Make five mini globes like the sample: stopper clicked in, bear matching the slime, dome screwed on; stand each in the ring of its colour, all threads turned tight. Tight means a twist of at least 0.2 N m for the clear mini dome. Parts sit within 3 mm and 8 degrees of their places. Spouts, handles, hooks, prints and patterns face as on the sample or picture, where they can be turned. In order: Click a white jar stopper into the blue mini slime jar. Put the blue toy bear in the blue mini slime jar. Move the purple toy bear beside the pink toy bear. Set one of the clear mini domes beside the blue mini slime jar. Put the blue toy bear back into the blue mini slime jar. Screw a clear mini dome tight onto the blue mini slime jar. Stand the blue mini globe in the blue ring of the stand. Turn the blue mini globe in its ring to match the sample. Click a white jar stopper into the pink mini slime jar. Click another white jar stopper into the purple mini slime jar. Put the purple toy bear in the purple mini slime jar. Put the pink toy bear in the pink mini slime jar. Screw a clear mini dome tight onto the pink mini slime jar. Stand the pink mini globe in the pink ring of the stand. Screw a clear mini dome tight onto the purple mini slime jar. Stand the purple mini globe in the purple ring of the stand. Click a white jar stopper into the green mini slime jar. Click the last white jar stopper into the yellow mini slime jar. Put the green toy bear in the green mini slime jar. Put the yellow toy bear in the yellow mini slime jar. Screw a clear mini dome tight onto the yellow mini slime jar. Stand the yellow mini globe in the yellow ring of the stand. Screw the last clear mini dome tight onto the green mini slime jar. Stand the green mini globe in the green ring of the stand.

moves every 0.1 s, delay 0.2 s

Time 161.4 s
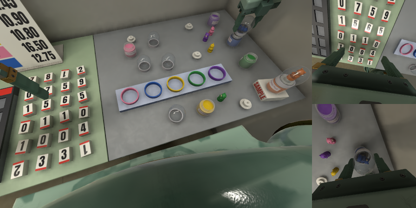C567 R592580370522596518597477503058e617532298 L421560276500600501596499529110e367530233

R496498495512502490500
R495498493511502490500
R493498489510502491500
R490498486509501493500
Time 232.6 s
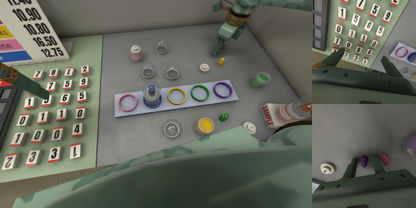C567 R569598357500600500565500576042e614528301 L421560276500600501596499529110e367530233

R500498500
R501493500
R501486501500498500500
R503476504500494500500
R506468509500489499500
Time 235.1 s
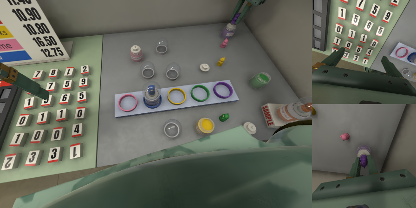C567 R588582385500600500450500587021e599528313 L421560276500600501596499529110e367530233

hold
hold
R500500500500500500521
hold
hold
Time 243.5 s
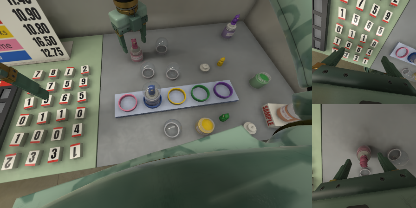C567 R478583348500600500577500564078e543511320 L421560276501600501596499529110e367530233

R510472504500485500500
R515471505500479500500
R519477507500473500500
R524488509500466500500
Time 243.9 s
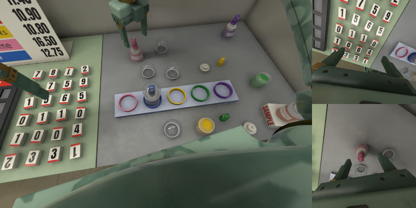C567 R480577349500600501570500571078e546508320 L421560276501600501596499529110e367530233

R528499511500461499500
R530508511500458499500
R530513511500457499500
R529516511500458500500e525521504
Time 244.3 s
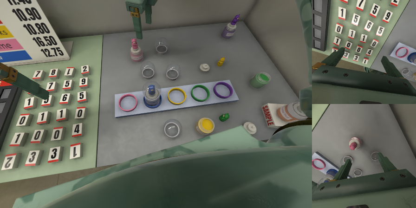C567 R490570353500600500527500596078e556510322 L421560276501600501596499529110e367530233

R527517510500461500500e523519502
R521513508500471500500
R514508505500481500500
R506504502500490499500
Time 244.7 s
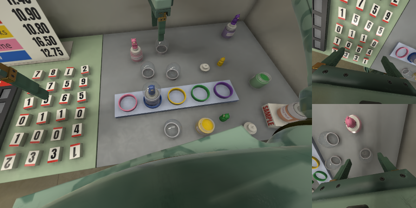C567 R501575357500600500474500597078e566519323 L421560276501600501596499529110e367530233

R502501500
hold
hold
R500513499
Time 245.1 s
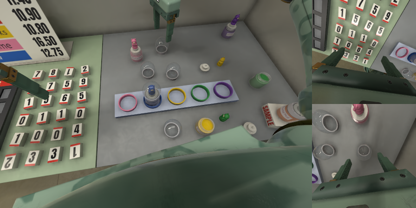C567 R506579359500600500451501587078e569522323 L421560276501600501596499529110e367530233

R500527499
R501532499500500501500
R501527500
R501519500
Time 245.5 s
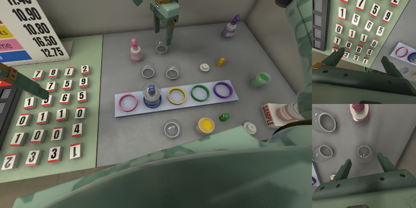C567 R506584359501600500451501587078e569525324 L421560276501600501596499529110e367530233

R500512499
R500505499
hold
hold
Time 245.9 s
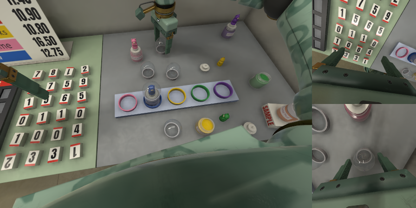C567 R506593359500600500451500587078e569530324 L421560276500600501596499529110e367530233

R500500500500500500460
R500500500500500500460
R500499499500500500460
R500499499500500500490
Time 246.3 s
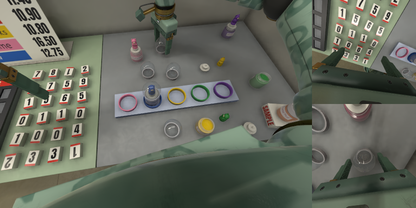C567 R506594359500600500451500587064e569531324 L421560276500600501596499529110e367530233

R500498500501500500490
R500494499501499500490
R499487498500496500500
R495478496500488500500
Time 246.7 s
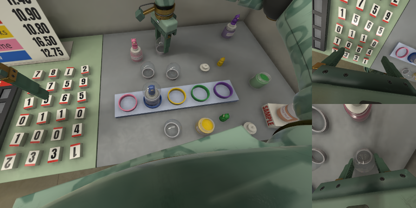C567 R506593359500600500451500587057e569531324 L421560276501600501596499529110e367530233

R490471495500478500500
R486468492500468500500
R483468490500461499500
R482468489500457499500
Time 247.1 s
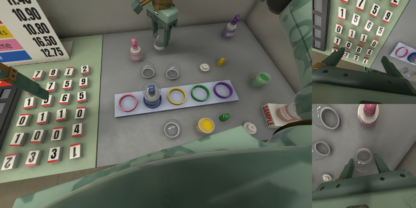C567 R503584357500600500433500574057e568527324 L421560276500600501596499529110e367530233

R481469489500456500500
R481471489500455500500
R481474489500455500500
R481480488500454500500
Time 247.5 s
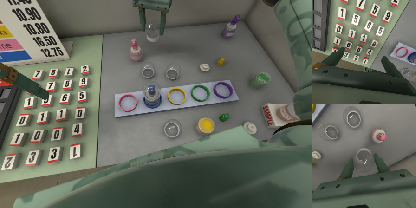C567 R496571353500600500402500521057e563524324 L421560276500600501596499529110e367530233

R481489488500453500500
R480498488500453500500
R481503489500456500500
R486505491500466500500
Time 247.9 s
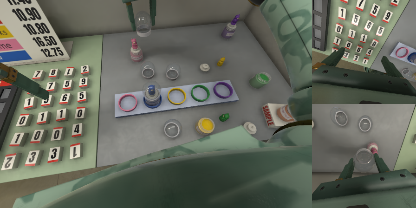C567 R487564349500600500411500455057e555524324 L421560276500600501596499529110e367530233

R491504494500477500500
R496502497500488500500
hold
hold
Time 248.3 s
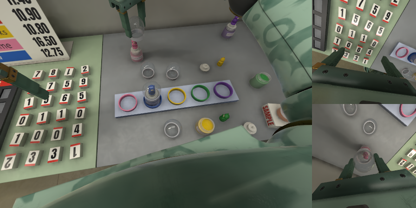C567 R482566345500600500437500422057e549529324 L421560276500600501596499529110e367530233

R493503505500501500509
R487508509
R489517507
R496524502501500501509
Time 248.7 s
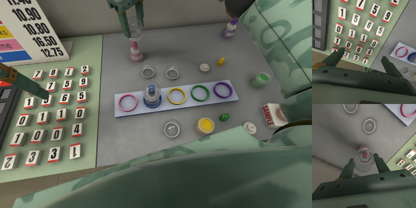C567 R481566346500600499440500420057e547530324 L421560276500600501596499529110e367530233

R500526500
R501523500
R500517499
R501511499
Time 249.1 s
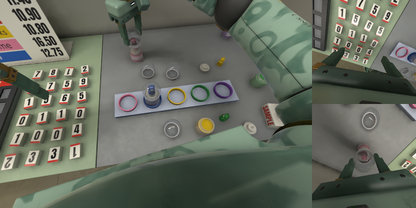C567 R478575348500600500440500420058e544536323 L421560276500600501596499529110e367530233

hold
hold
R500499500
hold
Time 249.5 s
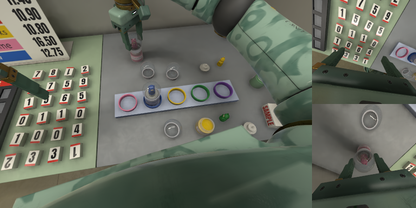C567 R478581348500600500440500420058e545540323 L421560276501600501596499529110e367530233

hold
R500502499
R500505500
R500506500
R500504500
R500503499
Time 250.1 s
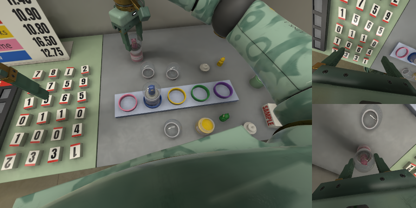C567 R478582348500600500440500420058e545541323 L421560276501600501596499529110e367530233

R500502499500499500509
hold
hold
hold
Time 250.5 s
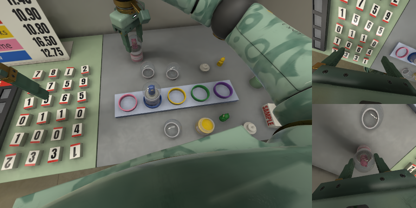C567 R478583348500600500440500420058e545542323 L421560276500600501596499529110e367530233

hold
R501502499500500500490
R501502499500502500500
R501504499500508499500
R500507500500517500500
R500507500499534500500
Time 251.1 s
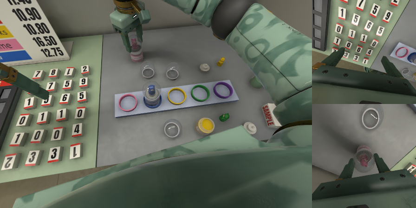C567 R478583348500600500440500420057e545542323 L421560276501600501596499529110e367530233

R500507500499549500500
R500507499499556500500
R500507499499557500500
R500507499499557500500
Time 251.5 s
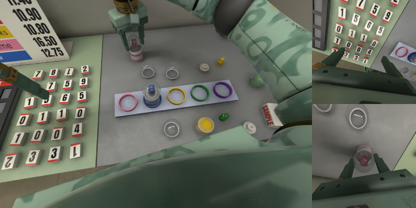C567 R478583349500600500416500445057e545539324 L421560276500600501596499529110e367530233

R500507499499558500500
R499508499499558500500
R499508499499557500500
R499508499500557500500e501486499
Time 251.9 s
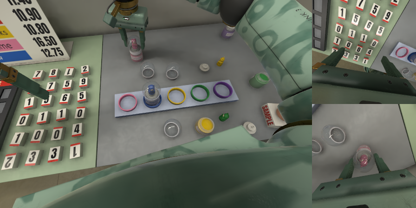C567 R478583349500600500406500533057e546533324 L421560276500600501596499529110e367530233

R499508499500558500500e500485499
R499508499499558500500
R499508500499558500500
R499508500499557500500
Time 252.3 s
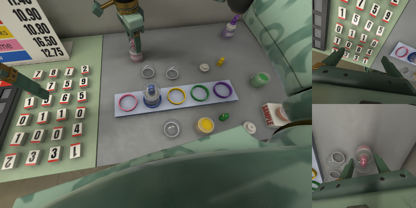C567 R478584348500600501450500587057e546526324 L421560276500600501596499529110e367530233

R500508500500557500500
R500508500500558500500
R501508500499558500500
R501508500499558500500e494485496
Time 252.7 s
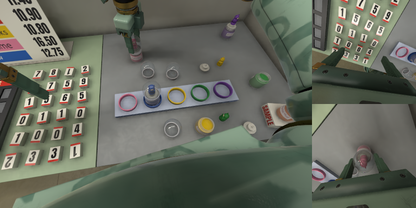C567 R478584348500600500539500592057e545520323 L421560276500600501596499529110e367530234

R501508500499557500500
R501508500499557499500
R501508501499558499500e494494497
R501508501500558500500e497498499
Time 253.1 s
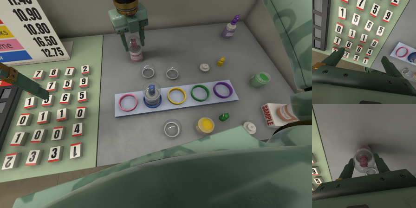C567 R478584348500600500594500534057e544514321 L421560276500600501596499529110e367530234

R502508501500558500500e500500500
R502508500500557500500e497497499
R502508500500556499500
R502508499500547500500
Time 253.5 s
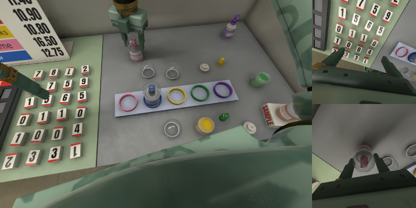C567 R478584348500600500589500454057e542511320 L421560276500600501596499529110e367530233

R502508499500535500500
R502508499499520499500
hold
hold
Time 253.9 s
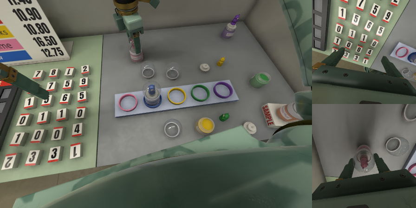C567 R478584348499600501546501411057e540507318 L421560276501600501596499529110e367530233

hold
R502502499500499500500
R501495498500497500500
R501485496500490500500
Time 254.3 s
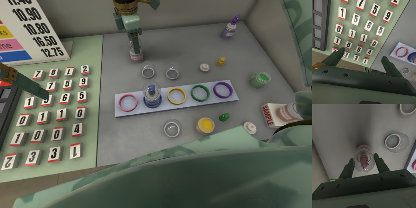C567 R478584348500600500536500407057e540506318 L421560276501600501596499529110e367530233

R500476492500480500500
R500475487500468500500
R499478485500458500500
R499480484500453500500
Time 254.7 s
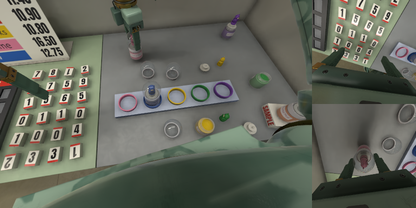C567 R478577346500600500554500416057e542504317 L421560276501600501596499529110e367530233

R499481483500451499500
R499481482500451499500e506499501
R499482482499451500500e506501501
R499483483499450500500e505503502
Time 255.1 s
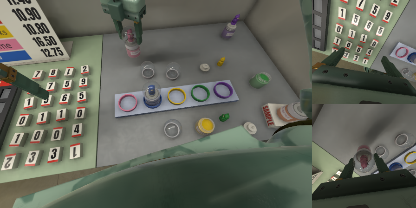C567 R478570340500600501592501461057e546503318 L421560276501600501596499529110e367530233

R500485483500450500500
R499490482500450499500
R499493482500449500500
R499497481500449500500
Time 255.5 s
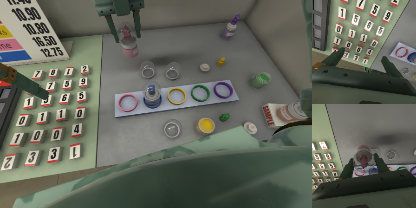C567 R477562332500600500592500540057e548504319 L421560276501600501596499529110e367530233

R500498482500449500500
R499499482500449499500
R499500482500448499500
R499501481500448500500
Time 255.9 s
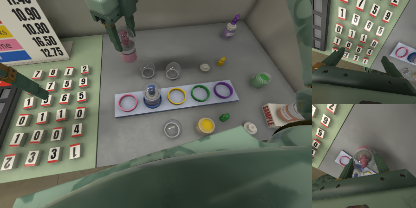C567 R477561325500600500541500591057e549509321 L421560276501600501596499529110e367530233

R499503481500449500500
R499504482500449500500e494524504
R499505482500449500500e493526503
R499506482500449499500e492525502
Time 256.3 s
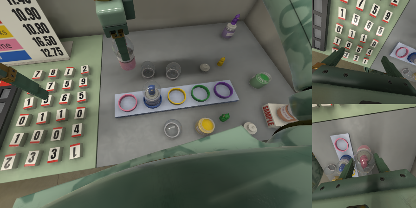C567 R476562317500600500467500595057e548516322 L421560276500600501596499529110e367530233

R500506481500449499500
R499507481500449500500
R499506482500449500500
R499507482500449500500e492514499
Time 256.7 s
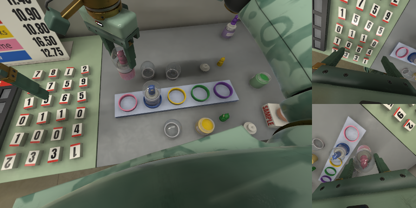C567 R476564310500600500417500555057e544527323 L421560276501600501596499529110e367530233

R499507482500449500500e494509499
R500507482500449500500e495506499
R500507482500449499500e494505498
R499508481500449499500e493505498
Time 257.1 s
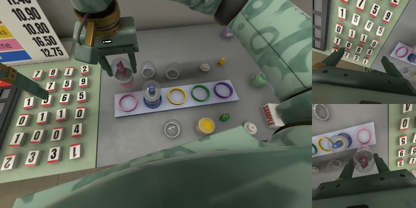C567 R475568302500600500403500475057e542533323 L421560276501600501596499529110e367530233

R499508482499449500500e493508498
R500508483499451500500e494509498
R500507484500455500500e493508498
R499505487500465500500e495504498
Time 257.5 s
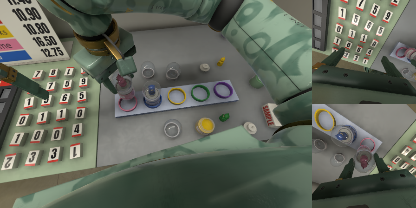C567 R475571295501600500445500416057e539536322 L421560276501600501596499529110e367530233

R499504491500477500500
R500501496500489500500
R501500498500496500500
hold
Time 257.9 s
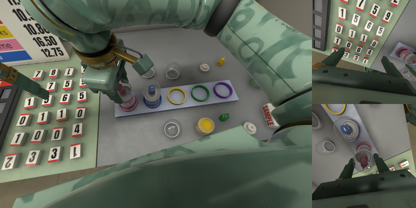C567 R474574290501600500487500401057e536538322 L421560276500600501596499529110e367530233

hold
R500504500
R499509500
R499512500
